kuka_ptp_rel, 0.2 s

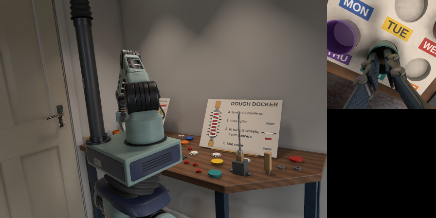R joints -59 61 10 67 -11 52 21, 301 569 65, 1 0 -100, 76 -65 0, 13. Torso joints 391. Base. Camera -416 -619 472, 65 74 -17, 74 -67 -8

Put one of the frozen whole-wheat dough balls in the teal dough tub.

PTP_REL {A1 0.18, A2 -1.09, A3 0.12, A4 0.49, A5 0.09, A6 0.58, A7 -0.10}
